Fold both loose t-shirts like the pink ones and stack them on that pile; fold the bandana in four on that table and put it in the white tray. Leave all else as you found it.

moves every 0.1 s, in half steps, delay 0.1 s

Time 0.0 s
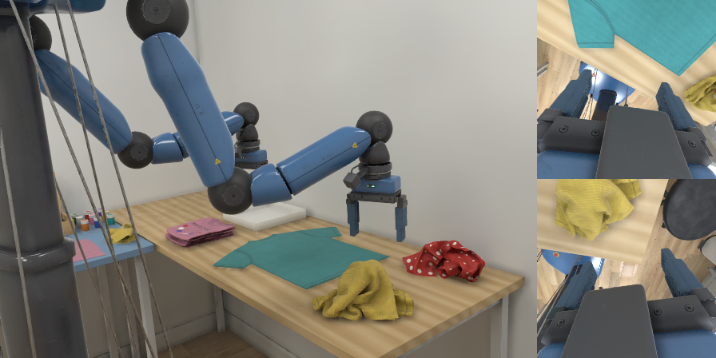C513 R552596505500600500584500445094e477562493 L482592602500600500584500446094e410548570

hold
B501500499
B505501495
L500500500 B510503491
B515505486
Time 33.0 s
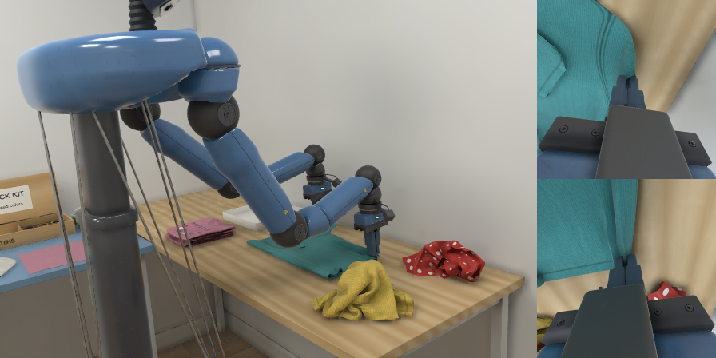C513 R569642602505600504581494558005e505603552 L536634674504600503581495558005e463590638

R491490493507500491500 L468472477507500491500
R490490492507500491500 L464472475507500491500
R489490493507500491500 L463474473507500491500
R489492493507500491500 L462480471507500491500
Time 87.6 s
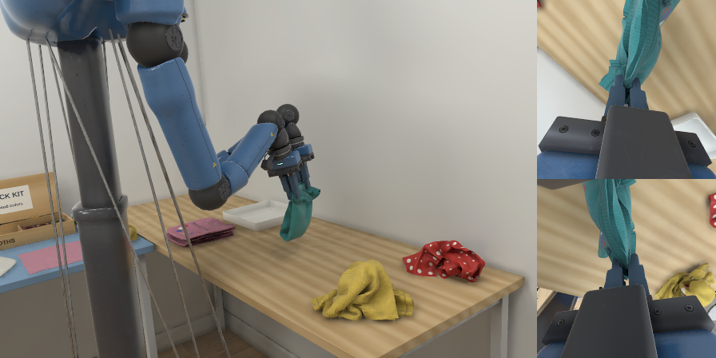C513 R513596606524596512593481469011e460571537 L523596634518598491407520531010e443575622

R505500497497490499500 L497500499497490499500
R503498498 L499498498
hold
hold
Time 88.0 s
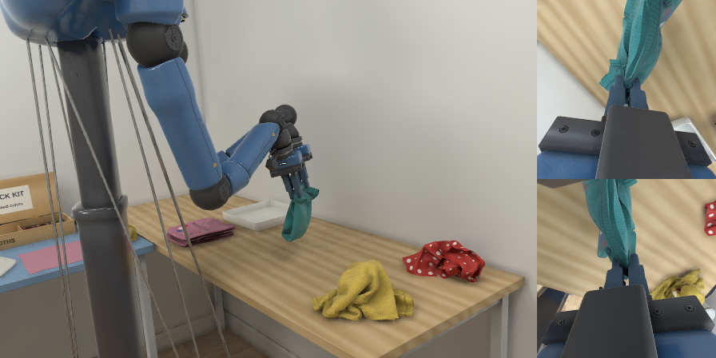C513 R514596605524596511595480475011e460570537 L522596634519598491405521524010e442575621

hold
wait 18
B499500504
B498501513
B497503523
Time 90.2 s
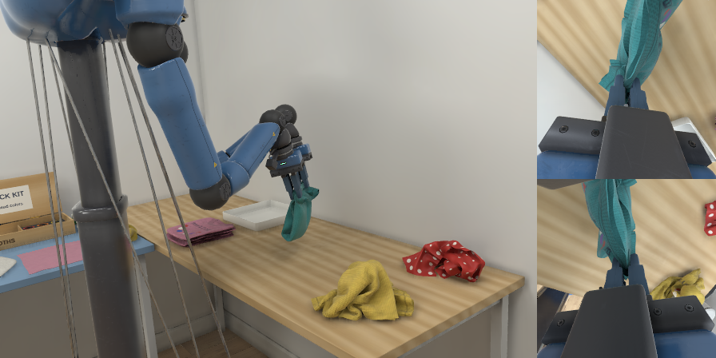C513 R514596606524596512595480476011e460570537 L522596634519598491405521524010e441575622

B495504534
B493506543
B492507552
B491507559
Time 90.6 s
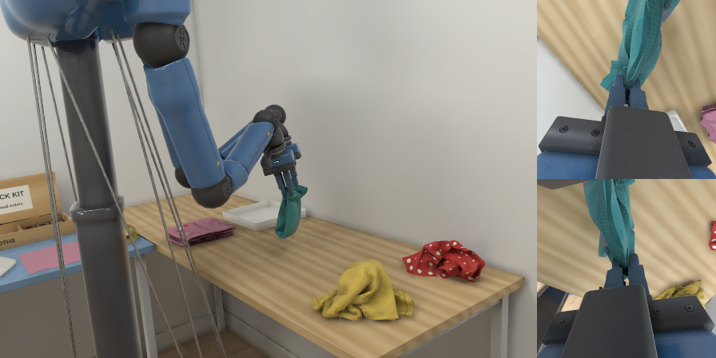C513 R509596614523596514596480483011e460570543 L514596643520598493404521516010e433575625

B490508566
B489509571
B489509574
B488508577
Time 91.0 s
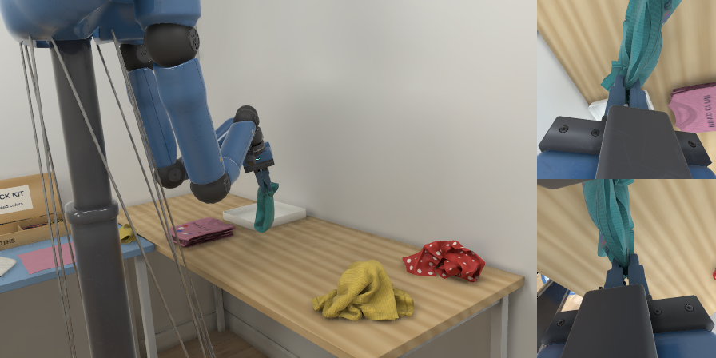C513 R492596634520596517598480502011e458570555 L492596663521598497402521498010e415575630

B488509578
B489509577
B489509575
B489509572
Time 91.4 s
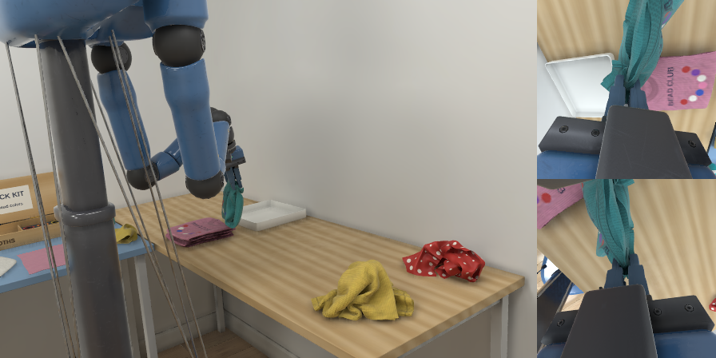C513 R464596655515596522594479528011e453570568 L456596683521598502406521472009e393575631

R501500497 B490508567
B491507560
B492506552
B494506544
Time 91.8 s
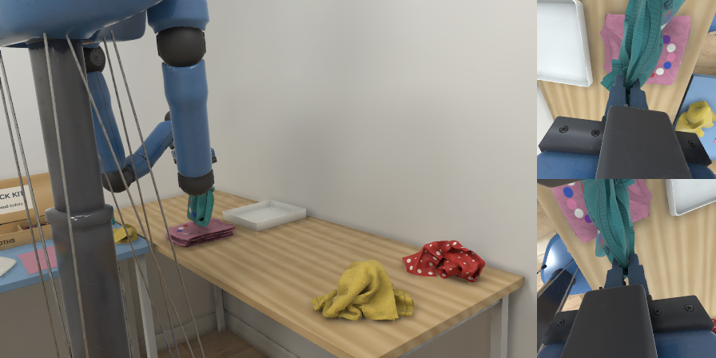C513 R438596666510596524586479547011e445570578 L425596692521598507414521453009e374575628

B495505535
B496503526
B498502515
hold
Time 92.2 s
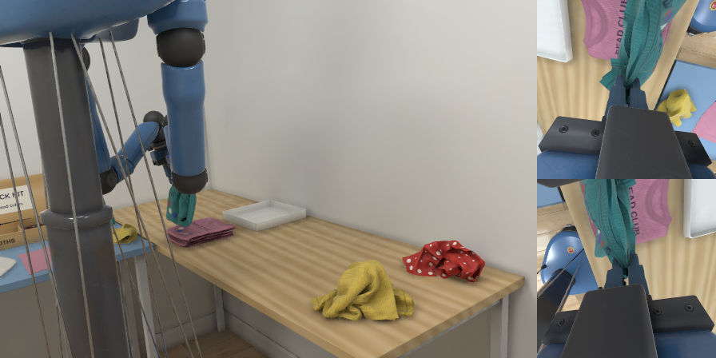C513 R424596669507596526580479556011e441570583 L407596693520598509420521444009e365575624

hold
hold
hold
hold
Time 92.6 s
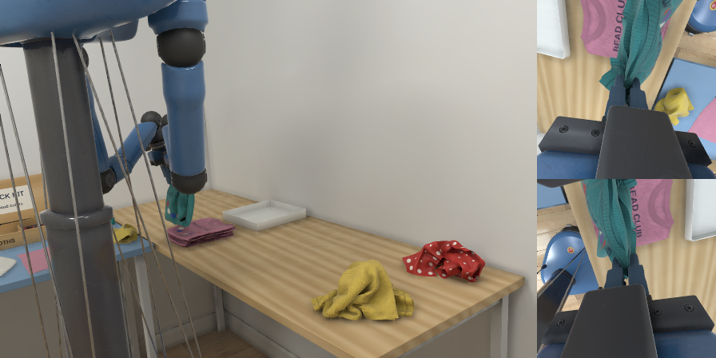C513 R423596669507596526580480557011e440571584 L406596693519598509421521443009e364575624

hold
hold
hold
hold
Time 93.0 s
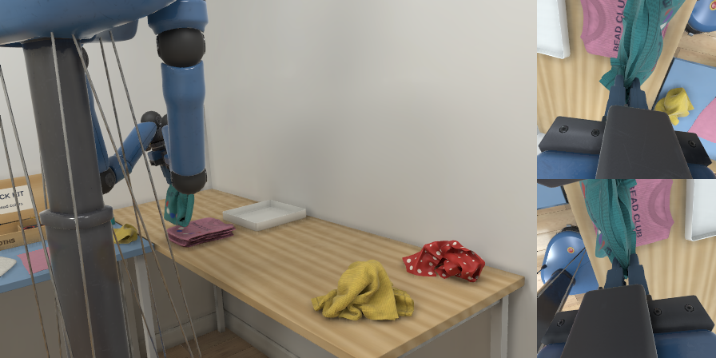C513 R423596669507596526580479557011e440571584 L406596693519598509421521443009e364575624

hold
hold
hold
hold
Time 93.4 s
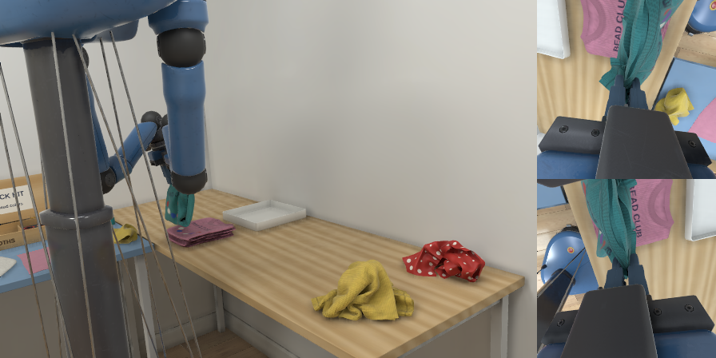C513 R423596669507596526580480557011e440571584 L406596693519598509421521443009e364575624

hold
hold
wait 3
R500508500 L500508500
R502518499 L502518499
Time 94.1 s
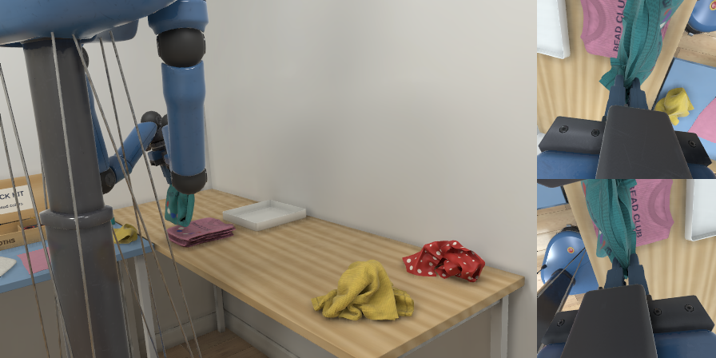C513 R423596669507596526580479557011e440571584 L406596693519598509421521443009e364575624

R505528501 L503528501501498502500
R508532505 L506532503
R510530506 L510530506501500502500
R514524508501498502500 L512526509502500503500
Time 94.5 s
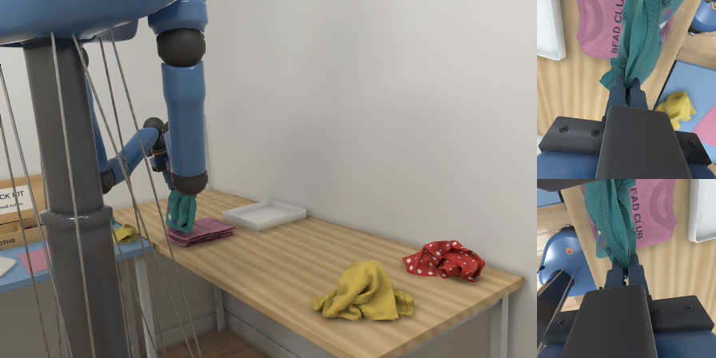C513 R424602670507596525580480557011e441571582 L407602694518598510421520443009e363575622

R519520512499498503500 L517520513499500503500
R524518516498500504500 L524516516498500504500
R526516520498500504500 L527514519498498504500
R528514520498500504500 L529514522498498504500
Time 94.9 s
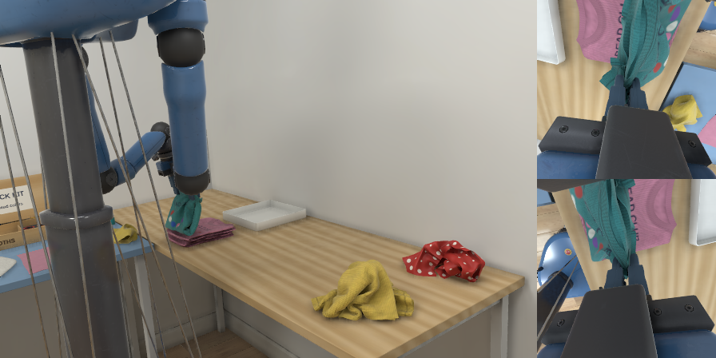C513 R429607673504597525580482557011e443571583 L411607697515598509420518443009e365575625

R527516519496500505500 L527516519498500504500
R526518517496498505500 L524518516496500505500
R524520516496498505500 L524520516496500505500
R521522516496500505500 L521522516497500506500
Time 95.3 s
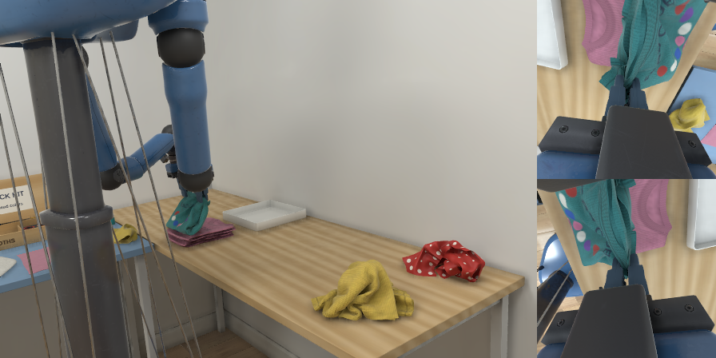C513 R435611677501598522580487558011e444570586 L417611701512599506419513442009e369573631

R520524514497500506500 L520524514497500506500
R519526512497500506500 L519526512496498505500
R516526511495500508500 L516528511494498506500
R515528510494500506500 L516528511495500508500
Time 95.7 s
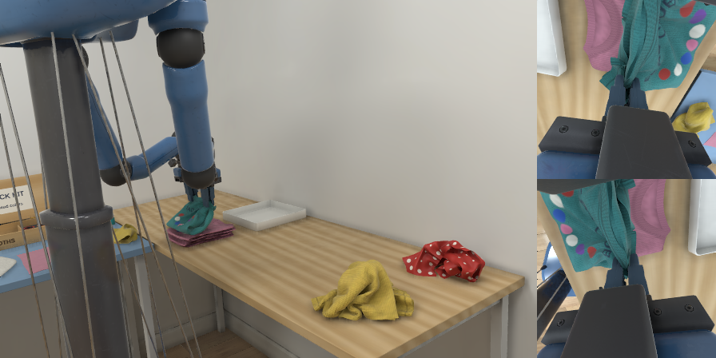C513 R439617681496598519581492558011e446569590 L422617704508600503419508442009e374571636

R515530510495500508500 L513528511495500508500
R514530508495500508500 L512530509497500506500
R511530507497498506500 L511532507497500506500
R508534505496498505500 L508534505495500508500
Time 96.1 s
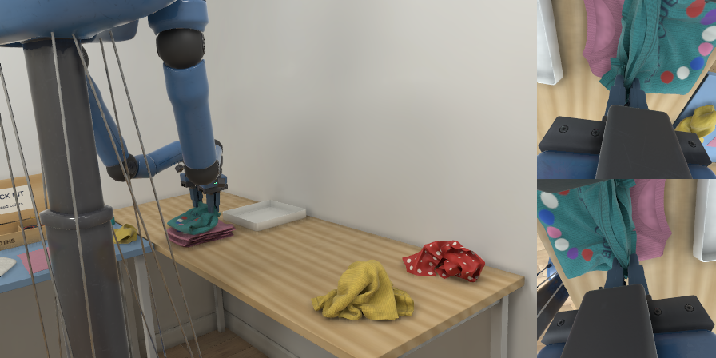C513 R442624683491598515581499558010e448567594 L425624707502600499419501442009e378569641

R508534505495500508500 L508532505494500506500
R505532504495500508500 L505532504494500506500
R503530501494500506500 L504530502497500506500
R503526501496500505500 L503528501497500506500
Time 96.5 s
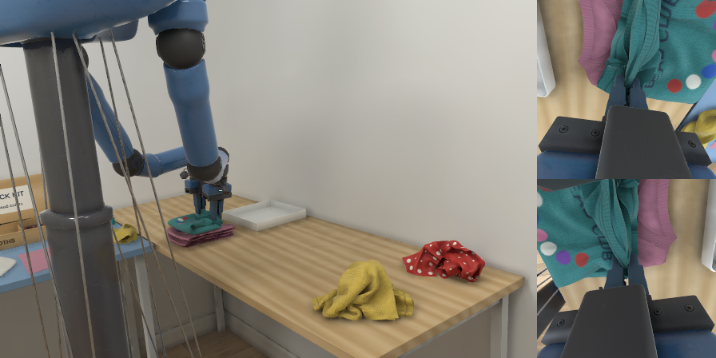C513 R443631684486598511581505558010e450565597 L426631708497600495419495442009e382566645

R502520499498500504500 L500520500
R500516500498500504500 L499516498498500504500
R500512500
hold
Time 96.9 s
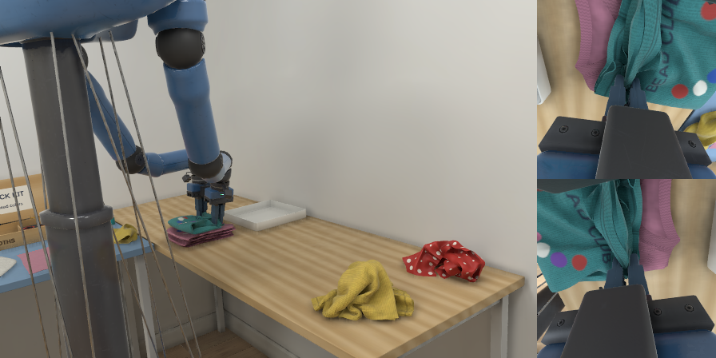C513 R444634684483598509581509558011e451563600 L427634708494600494419492442009e384565648

hold
R503506501500500500510 L501506502498500501510
R505504504500500500517 L504504502500500500515
R508504505 L506504503
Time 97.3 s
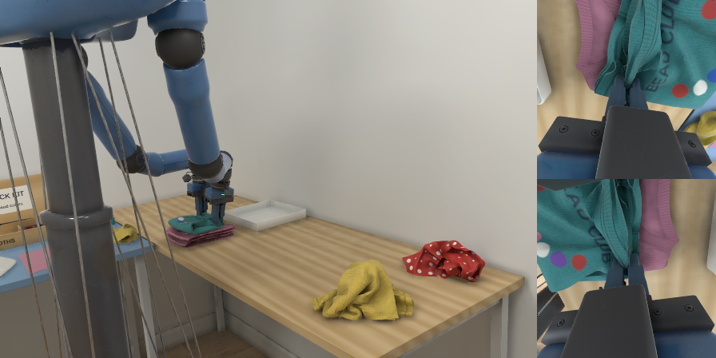C513 R444634684483598510581509558011e451564600 L427634708494600494419491442009e384564648

R509504507499500498526 L505504504500500500518
R508502505 L506502506
R508500505500500500509 L505500504500500500508
R506500503 L506498503
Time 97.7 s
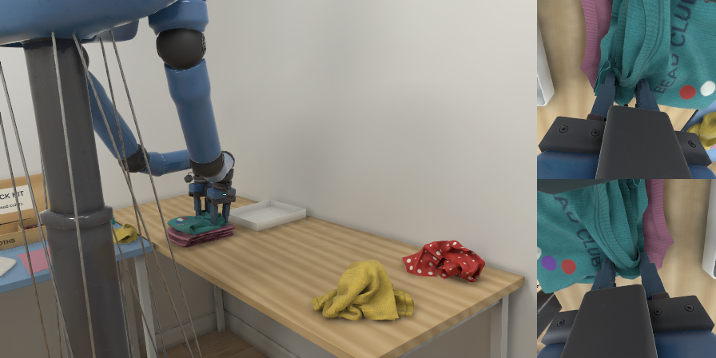C513 R446635685483598509581508558037e452563601 L428635709494600494419491442032e385564649

R505498504500500500508 L506498503500500500508
R506498506 L505500504
R509500507500500500509 L505500504500500500507
R509500507 L508500505
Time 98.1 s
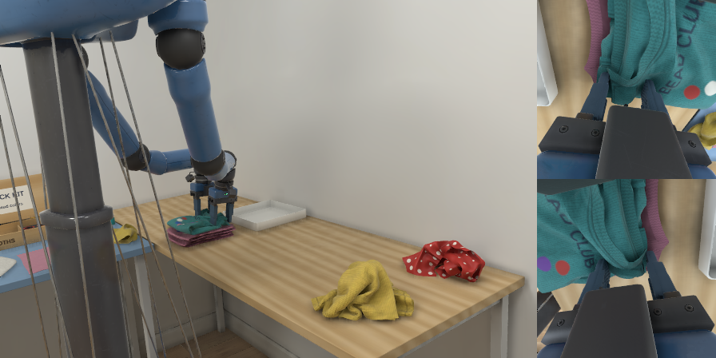C513 R447635686483598509581509558060e452562603 L429635710494600494419491442053e386563650

R505500504 L506500503
R503500501 L504500502
R502496499 L501496502
R501484502 L500484500
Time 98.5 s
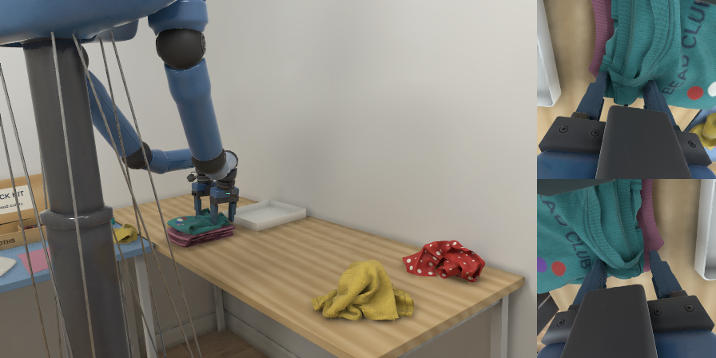C513 R448635687483598509581509558062e453561604 L431635711494600494419491442054e387562651

R502468503 L501468502
R504448502 L504448502
R505432501 L506430503
R506420503 L506420503
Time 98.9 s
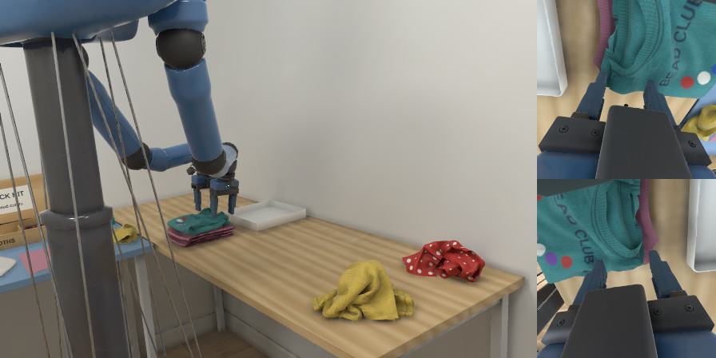C513 R449626688483598509581509558062e453562603 L431626711494600494419491442054e387562651

R506418503 L505418504
R505430504 L505430504
R504448502 L504448502
R501472502 L503472501
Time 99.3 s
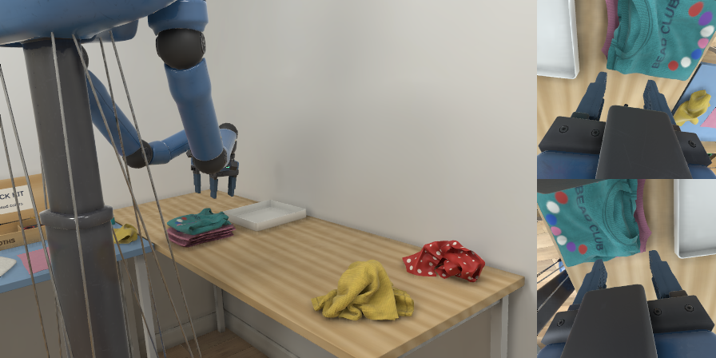C513 R450609689483598509581508558062e453561604 L432609712494600494419492442054e388561652

hold
hold
R500500500
B500499499
B499495493
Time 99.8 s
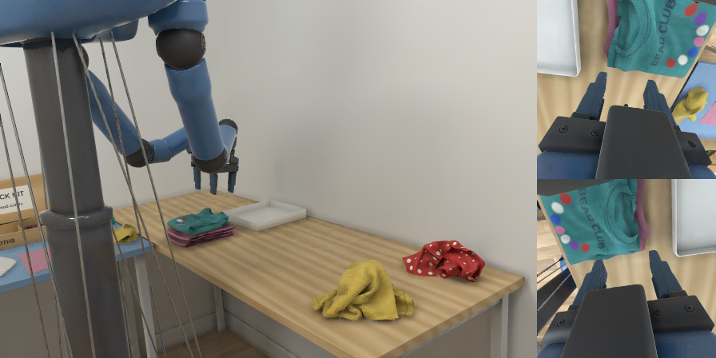C513 R450607689483598509581509558062e454561604 L433607712494600494419491442054e389560653

B497487481
B495477467
B493467455
B490459444
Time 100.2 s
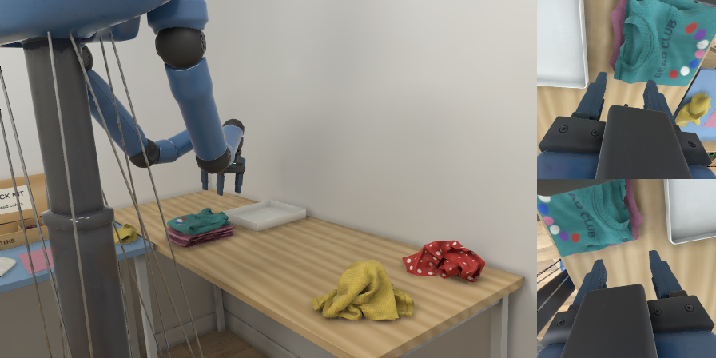C513 R460608683484598509584509553062e459561597 L443608707494600493416492447054e397560649

B488454436
B487451431
B486450428
B486450428
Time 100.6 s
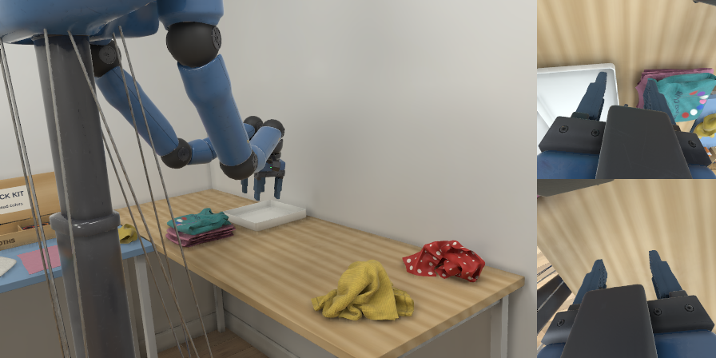C513 R496608651485598513593509536062e478561569 L485608678492600495407491464054e427560631

B487452430
B488456435
B489460442
B492467451
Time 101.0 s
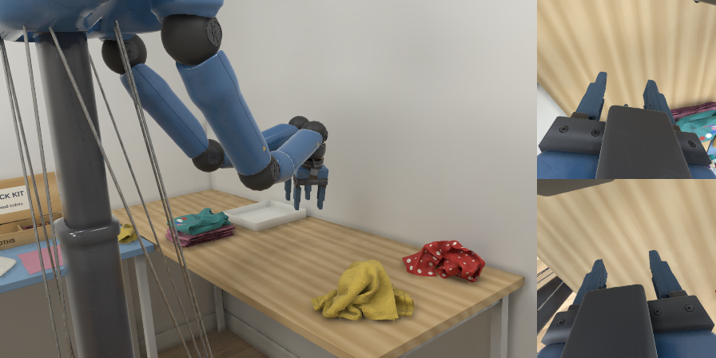C513 R526607610489598516598509516062e491561533 L520607639491600497402491485054e454560606

B494475463
B497484477
B499493490
hold
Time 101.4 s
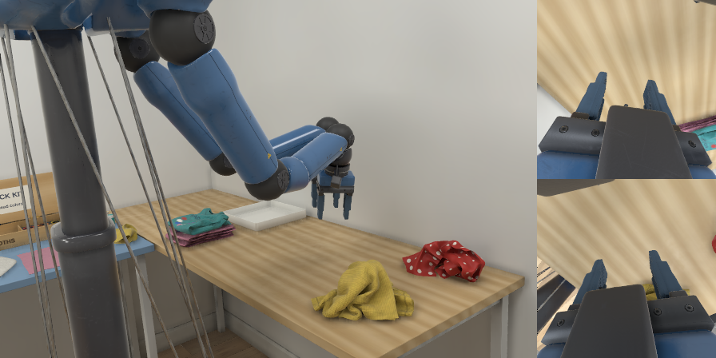C513 R538607584490598518600509504062e494561513 L536607613491600499400491496054e467560589

L498502508
hold
hold
hold
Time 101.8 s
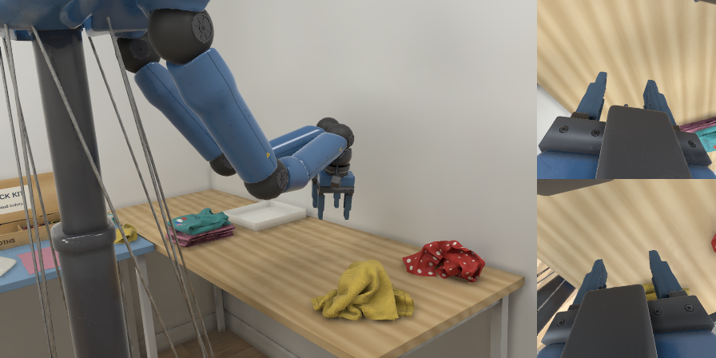C513 R538608586491598517600509504062e494561513 L536608615491600498400491497054e467560589

hold
hold
hold
hold
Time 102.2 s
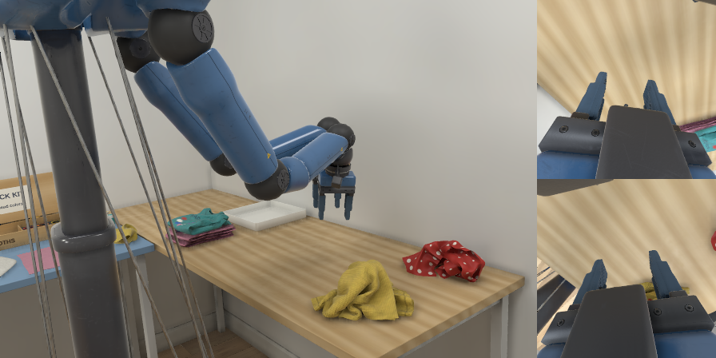C513 R538607584491598517600509503062e494561513 L537607614491600498400491497054e467560589

R508500490499496498500 L494500494500492500500
R520500474499492498497 L489500481502484499500
R531498458499486498500 L484500470502478499500
R538498450498482497500 L480500463502472499497
